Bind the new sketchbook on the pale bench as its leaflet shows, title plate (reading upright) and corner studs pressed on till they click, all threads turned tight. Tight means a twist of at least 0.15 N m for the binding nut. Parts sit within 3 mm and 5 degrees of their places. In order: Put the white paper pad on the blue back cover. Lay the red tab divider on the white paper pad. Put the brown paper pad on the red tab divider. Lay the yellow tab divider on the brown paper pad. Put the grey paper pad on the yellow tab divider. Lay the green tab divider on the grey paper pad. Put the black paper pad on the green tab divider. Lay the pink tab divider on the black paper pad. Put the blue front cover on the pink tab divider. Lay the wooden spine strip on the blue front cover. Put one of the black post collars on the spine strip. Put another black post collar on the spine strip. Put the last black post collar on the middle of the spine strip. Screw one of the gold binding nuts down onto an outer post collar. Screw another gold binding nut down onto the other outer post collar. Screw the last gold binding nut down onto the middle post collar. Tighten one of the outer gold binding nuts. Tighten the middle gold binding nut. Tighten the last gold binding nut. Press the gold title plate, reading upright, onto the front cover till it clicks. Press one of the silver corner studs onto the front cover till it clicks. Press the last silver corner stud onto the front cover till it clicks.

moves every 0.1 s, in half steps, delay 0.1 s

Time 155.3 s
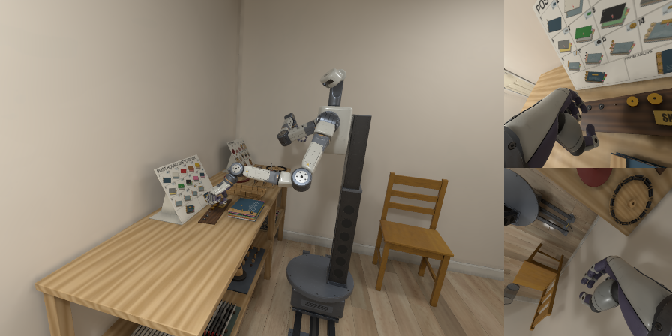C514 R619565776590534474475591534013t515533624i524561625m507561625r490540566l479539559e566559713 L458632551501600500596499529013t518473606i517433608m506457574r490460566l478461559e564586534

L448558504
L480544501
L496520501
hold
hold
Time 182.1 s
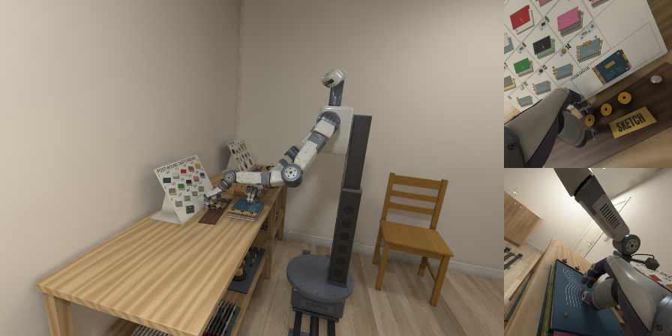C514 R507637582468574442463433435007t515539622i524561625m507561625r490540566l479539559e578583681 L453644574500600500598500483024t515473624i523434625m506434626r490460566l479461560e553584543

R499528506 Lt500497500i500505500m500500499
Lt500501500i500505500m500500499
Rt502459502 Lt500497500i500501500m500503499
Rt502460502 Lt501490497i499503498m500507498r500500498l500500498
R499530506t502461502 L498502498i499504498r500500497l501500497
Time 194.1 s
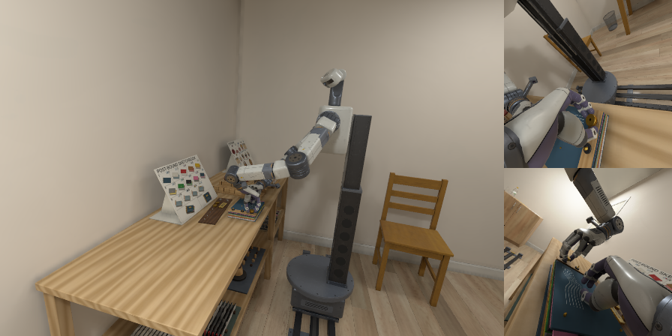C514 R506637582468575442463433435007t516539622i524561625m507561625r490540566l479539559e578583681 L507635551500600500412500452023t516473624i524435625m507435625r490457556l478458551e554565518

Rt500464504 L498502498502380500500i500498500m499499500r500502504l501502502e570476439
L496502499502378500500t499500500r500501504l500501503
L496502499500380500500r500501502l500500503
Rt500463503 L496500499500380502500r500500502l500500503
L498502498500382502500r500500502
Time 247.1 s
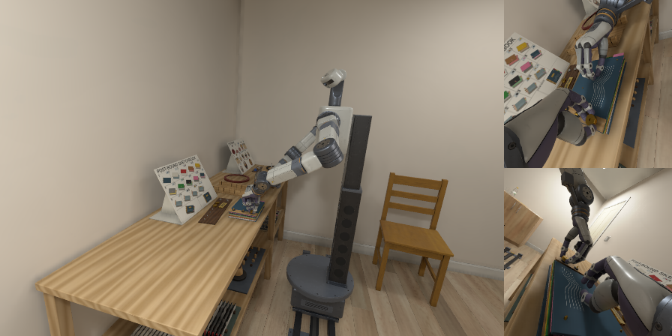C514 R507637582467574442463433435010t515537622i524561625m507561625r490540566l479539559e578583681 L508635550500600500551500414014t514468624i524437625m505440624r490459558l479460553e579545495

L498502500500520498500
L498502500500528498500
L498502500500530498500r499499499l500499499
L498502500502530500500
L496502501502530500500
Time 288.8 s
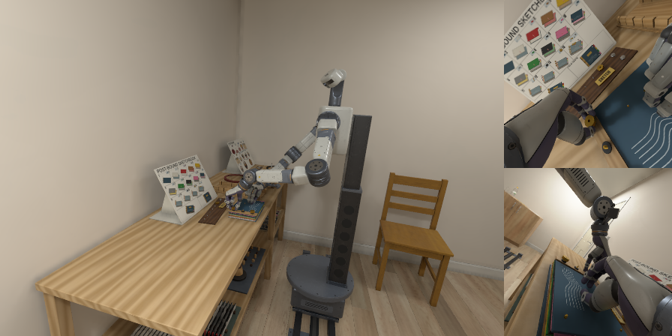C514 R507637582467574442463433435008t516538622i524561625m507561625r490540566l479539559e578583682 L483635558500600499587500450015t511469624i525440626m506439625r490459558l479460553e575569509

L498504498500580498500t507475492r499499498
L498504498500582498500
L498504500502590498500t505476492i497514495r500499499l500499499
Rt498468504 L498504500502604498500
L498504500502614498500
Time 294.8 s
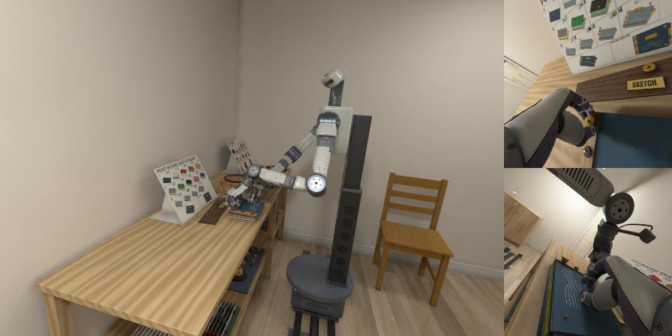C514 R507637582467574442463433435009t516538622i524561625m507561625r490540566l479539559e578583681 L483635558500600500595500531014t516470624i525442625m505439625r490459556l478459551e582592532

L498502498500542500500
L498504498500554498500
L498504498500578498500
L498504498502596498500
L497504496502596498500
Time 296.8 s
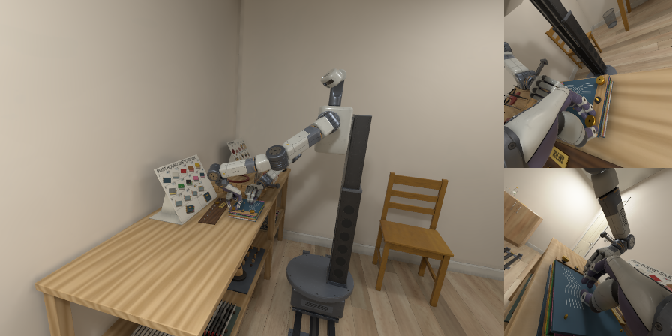C514 R507637582467574442463433435009t516538622i524561625m507561625r490540566l479539559e578583681 L483635557499600500407499464019t516472624i525440626m505438626r490457556l478459551e533562541

L496502501t499503500i499493499m501495500r500503503l501503503
Lt500501501i499494500r500502506l500502505
Lt500499500i499498500m501499500r500501504
Lr500500503l500500502
Rt498468504 L496504499500492500500r500500502l501500502
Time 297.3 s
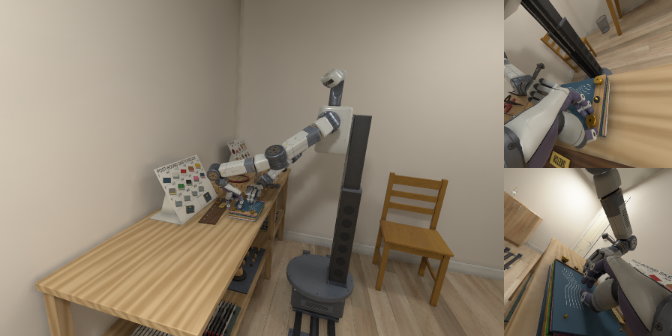C514 R507637582467574442463433435009t516538622i524561625m507561625r490540566l479539559e578583681 L483635558500600500405500468027t515475624i524432625m506433625r490460561l478461556e532562543

L496504499500454500500t500499500r500500502
L498504500500412500500r500500502
L498504498502386500500r500500502l500500502
L497502496502380500500r500500502
Rt498468505 L497502496502378500500r500500502e591514406
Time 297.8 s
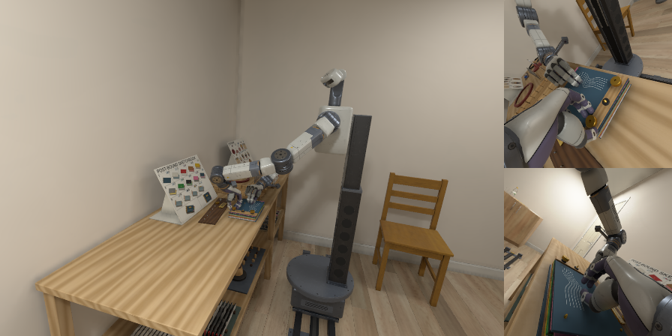C514 R507637582467574442463433435008t516538621i524561625m507561625r490540566l479539559e578583681 L483636558500600500439500421026t515474624i524433625m506433625r490460564l479461558e539565535

Rt498469505 L496502499500378500500l500500501
L496502501500378502500
L496500501502380502500
Rt498467504 L498500498502392502500
L496502499502406502500
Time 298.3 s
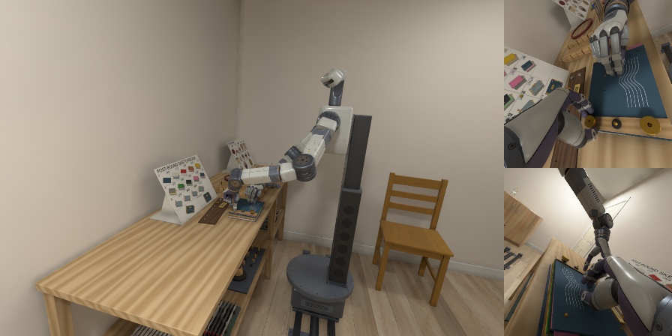C514 R507637582467574442463433435007t516539622i524561625m507561625r490540566l479539559e578583681 L483635558500600499535499406026t515474624i524433625m506433625r490460566l478461559e561566514

Rt498466504 L496502501502416502500e542486468
L496504503502418502500e549520491
Rt497465504 L498504502502418500500e554550512
L498504500500414500500
Rt497464503 L496502499500404500500e549588557
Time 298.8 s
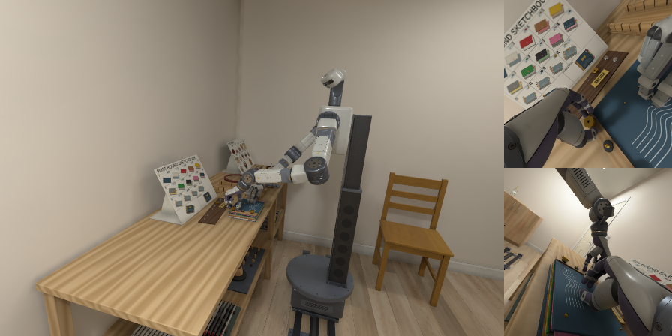C514 R507637582467574442463433435007t516539622i524561625m507561625r490540566l479539559e578583681 L483635558500600500588500452026t515474624i524433625m506433625r490460566l478461559e573567508

L493502497500394500500
Rt497463503 L495504497500386500500
R497528507 L495504497498380500500
L496504501498378498500
L496504501500376498500t500496500i500504500m500504500e457556636
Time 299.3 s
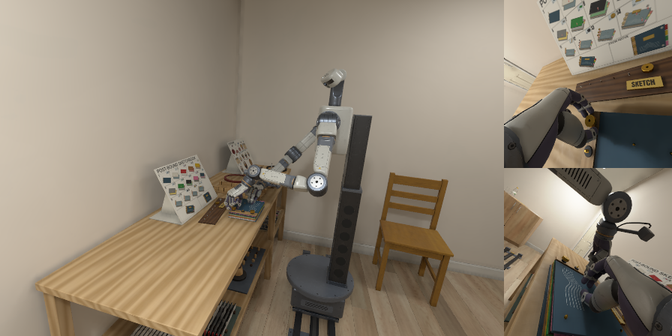C514 R507637582467574442463433435009t515538622i524561625m507561625r490540566l479539559e578583681 L483635557499600500591501541026t515474624i524433625m506433625r490460566l478461559e582590529

Rt498465504 L498506502500376498500
L498504500500380498500m500504500
L496504503499380496500t501501500i500504500m500504500
L496504503499386496500m500504500e414484602
Rt498466504 L497504505499424496500i500504500m500502500
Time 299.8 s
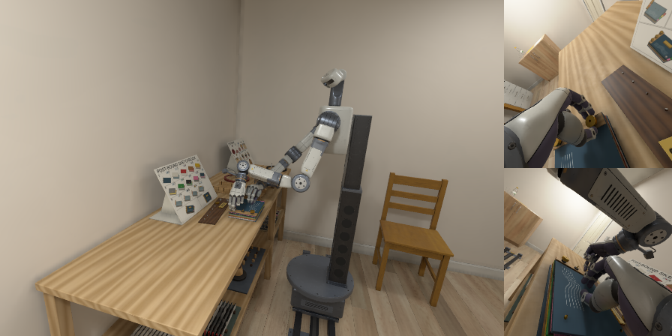C514 R507637582467574442463433435009t515537622i524561625m507561625r490540566l479539559e578583681 L483635557499600500511500599020t514473624i524438625m506437625r490460566l478461559e569598560

Lt500499500i500499500m500501500
Lt501486496i498505498m500507497r500500499l501499499
Lt503473491i497512496m499513494r500500497l501500497
L498504502500500498500t503473490i498514495m499514493
Li498514495m499513494r500500497l501500497
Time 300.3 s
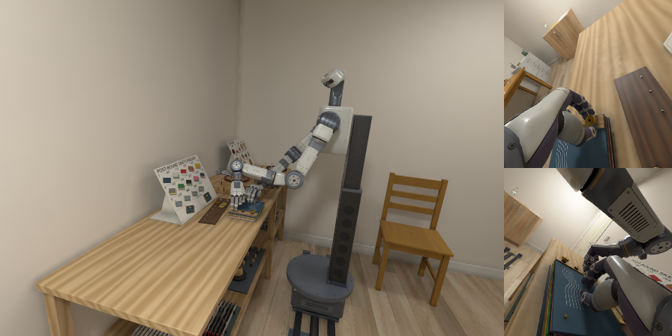C514 R507637582467574442463433435009t516538622i524561625m507561625r490540566l479539559e578583681 L483635557499600500488500599016t515469623i524438625m506439625r490460564l479461558e561596568

Lt502476491r500500497l501499497
L496502501502524498500t502478492
L496502501502568498500t502475491i497515495m500514494r500500497l500500498
L498504498500604500500t502472489i497517494m500516493r500500497l500500498
L498502500500618500500t501478492i497513495m500512494l500500498e578504387
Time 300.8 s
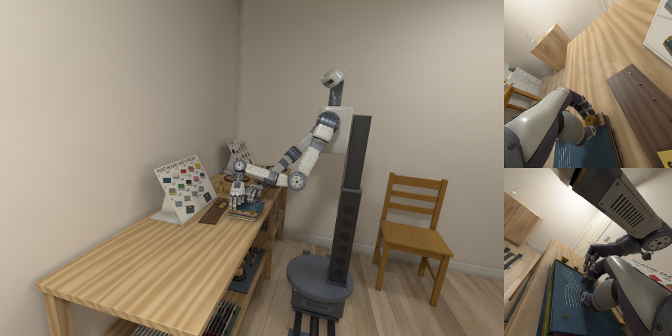C514 R507637582467574442463433435009t516538622i524561625m507561625r490540566l479539559e578583681 L483635558500600500516500599014t516468624i524439625m506439625r491460560l479460554e565597564

L496502501500620500500i497512496r500499498l500499498
L496504501502622500500t501475490i497514495m500514494
L496504501502620500500t502471488i497516494m500515493r499499499e543450366
L496504501502620500500t501473489i497515494r499499499l500499499
L496504503502618500500t500478492i497512495m499512494
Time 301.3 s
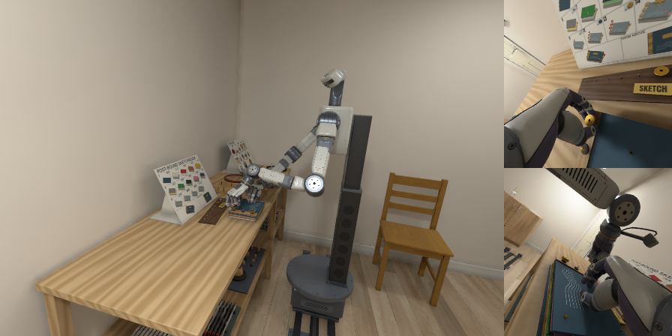C514 R507637582467574442463433435009t515538622i524561625m507561625r490540566l479539559e578583681 L483635557500600499592500538014t516469624i525440625m506439625r490459557l479459552e581593535

L496504503502616500500r500499499
L496504503502606500500t501478492i497511496r500498499
L496504501502594500500
L496504501502586498500
L496504499502582498500
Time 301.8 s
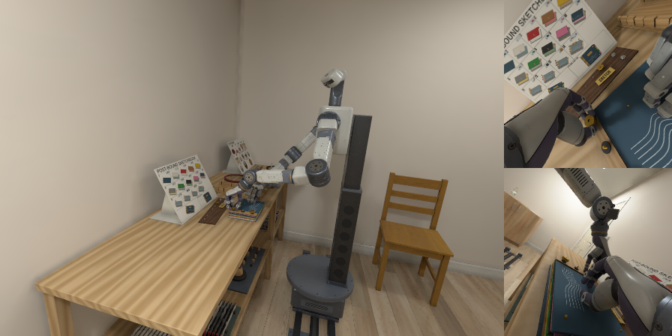C514 R507637582467574442463433435009t515538622i524561625m507561625r490540566l479539559e578583681 L483635558500600499587500451014t515469624i524440625m505439625r490457556l478459551e575570510

L496504499502580498500
L496504501502580500500t501474490i498513495m501513494
L496504501502590500500t501471488i497515494m501514493
L496504503502606500500t501468485i497517493m500516492
L496504503502616498500
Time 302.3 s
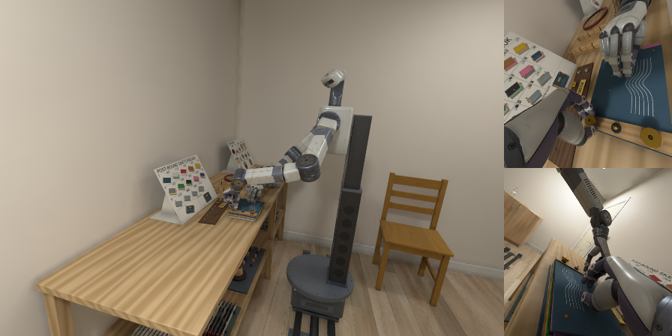C514 R507637582467574442463433435009t515538622i524561625m507561625r490540566l479539559e578583681 L483635557500600499533500406014t516469624i524440625m506439625r490457556l478459551e564565511

L498504502500622498500
L499504504500622498500t501469486
L498504502500622498500e404478587
L498504502500624498500t500482494i497509497m500509496
L498504502500622498500t500498500i500501500m500501500
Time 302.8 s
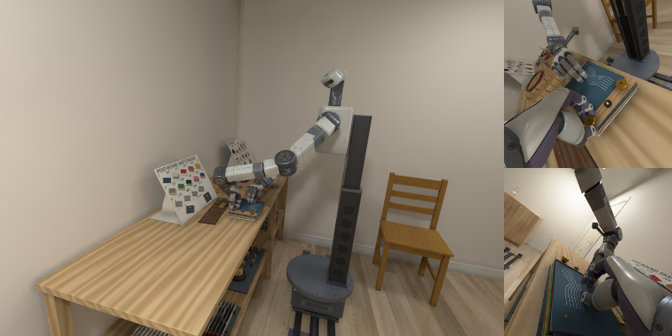C514 R507637582467574442463433435009t516538622i524561625m507561625r490540566l479539559e578583681 L483635557499600500437500422013t516469624i525441625m505440625r490457556l478459551e542565530

L498502502498600498500t500502500i500498500m500498500
L496502501498560498500t499503499i501496500m500495500
L498504498i500496500m500495500
hold
Li500499500
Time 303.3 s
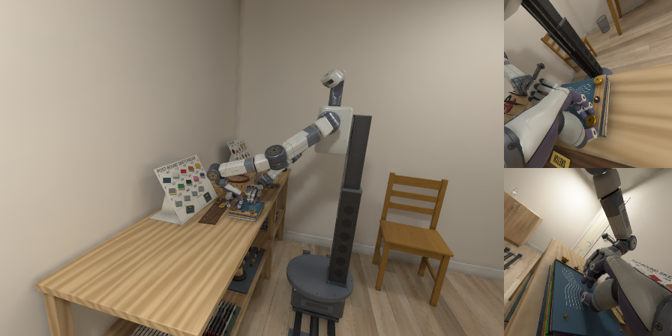C514 R507637582467574442463433435009t516538622i524561625m507561625r490540566l479539559e578583681 L483635558500600500405500468022t517473623i525436625m505436625r490457556l478459551e532562543

Lt499500500
L496504501
hold
Rt497466504
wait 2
L496504499500454500500
L496504499500410500500
Rt497465503 L497504494502382500500
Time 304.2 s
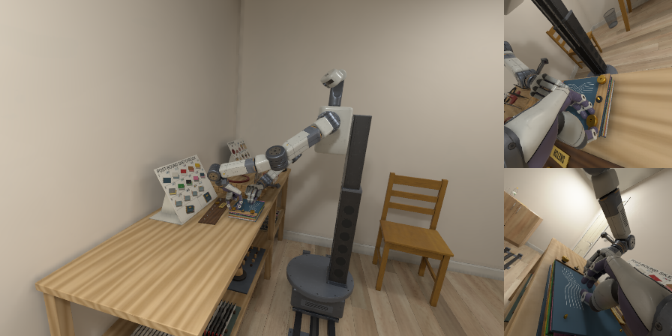C514 R507637582467574442463433435009t516538622i524561625m507561625r490540566l479539559e578583681 L483635558500600500413500451023t516474623i525435625m505435625r490457556l478459551e533562542

L497504496502380500500i500499500m500499500r500500501l500500501e578516410
L497502496502376500500
L496502499502378500500
L496502499500378502500r500501501l500501501
L496502499500380502500t500500501i499499500m501499500r500501502l501502503
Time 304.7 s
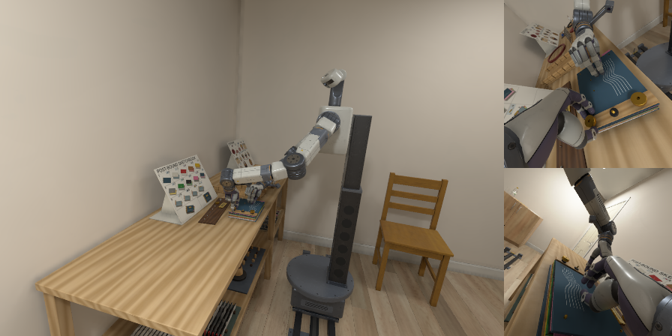C514 R507637582467574442463433435009t516538622i524561625m507561625r490540566l479539559e578583681 L483636558500600499496499400024t515474623i525434625m505434625r490457557l478459552e551566521

L498500498502394502500r500503504l500501502
L496500501502408502500r500503504l500500502
L496502503502416502500r500502504l501502503
L497502505502422502500m501500500r500500502l501502503e543510488
L498504502502420500500r500500502l501501503e552546509
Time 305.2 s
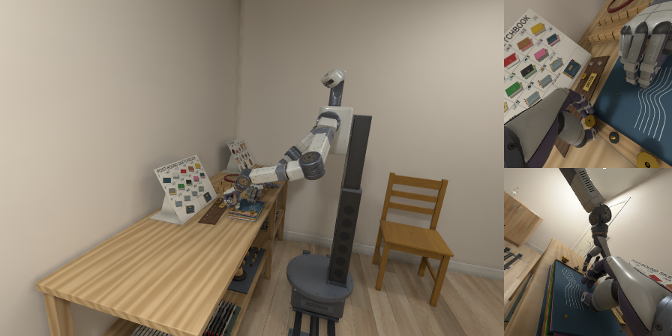C514 R507637582467574442463433435009t515538622i524561625m507561625r490540566l479539559e578583681 L483635558500600499571500429025t515474624i524434625m506433625r490461562l479461556e567562507

L498504500502416500500r500500502
L496504499500408500500r500500502e550584549
Rt498465504 L493502497498396500500l500500501
L495504497498386500500r500499501l500500501
L495502497500382500500r500499501l500500501
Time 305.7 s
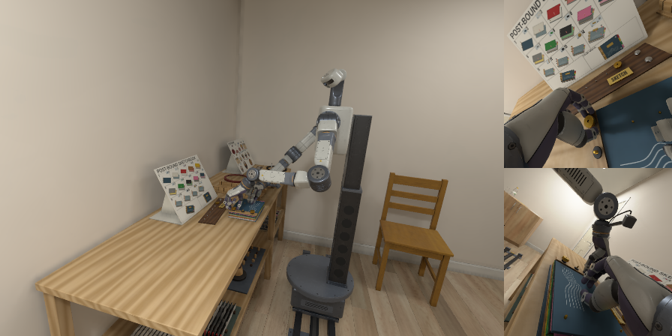C514 R507637582467574442463433435009t515538622i524561625m507561625r490540566l479539559e578583681 L483635558500600500600500499025t515474624i524434625m507433625r490461565l479461558e579578515

L496504499500380498500
L496504499500378498500t500497500i499502500m500503500e461564633
L496506501498376498500t500495500i499504500m500504500
L498504500498376498500m500504500
L498504502499380496500t500501500i500504500m500504500e423504621
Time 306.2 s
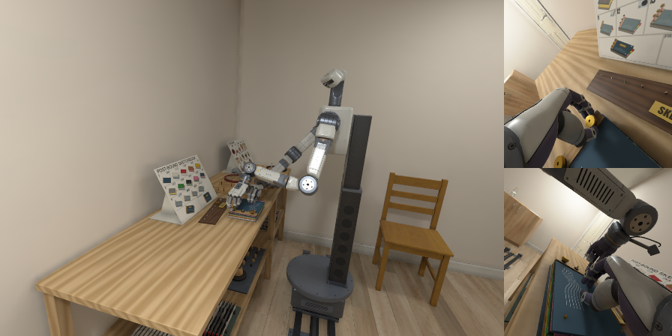C514 R507637582467574442463433435009t515538622i524561625m507561625r490540566l479539559e578583681 L483635557499600500553501585021t515472625i523436625m507436625r490460566l479461559e576597546

L496504503499382496500i500504500m500504500
Rt498464503 L496504503499416496500t500495499i500501500m500501500
L499504504499460496500t502479494i499506498m499506497r500500498l500499499
L501504504502490498500t504468488i498513495m499513493r500500497l501500498
Lt505465484i497517493m499517491l501499497
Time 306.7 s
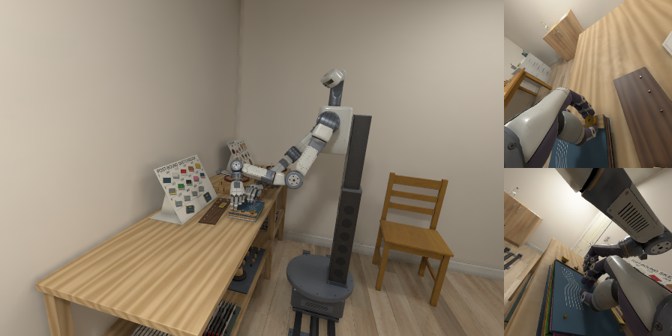C514 R507637582467574442463433435009t516538622i524561625m507561625r490540566l479539559e578583681 L483635558499600499488501599017t515470624i524438625m506438625r490460565l479461558e561596567

L498504500t504472489i497515494m499514494r500500497
Rt497463503 L496504499500518498500t504472489i497516494m499515494r500500497l501500497
L496504499500558498500t504469487i497518493m499516493r500500497l500500498
L498504498500598498500t504468486r500500497l500500498e566514411
L498504498500616500500r500500497l500500498
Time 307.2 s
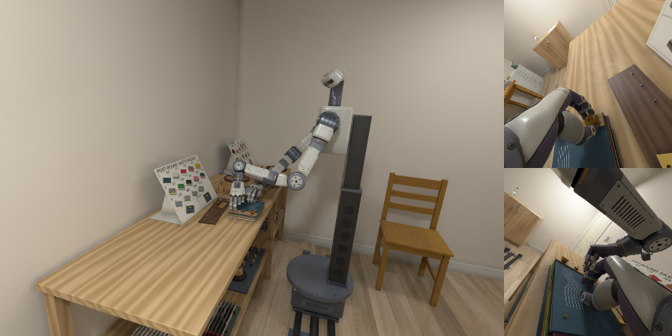C514 R507637582467574442463433435009t516537622i524561625m507561625r490540566l479539559e578583681 L483635558500600499512501599014t517468624i523438625m505439625r490460560l479461554e564597564

L496504499500622500500t501467485i497519493l500499498
L494504501502620500500t499467485i497519492r500499498l500499498e558468372
L494504501502622500500t498467485
Rt498463503 L494504501502620500500
L496504501502618500500t497468485r499499499l500499499
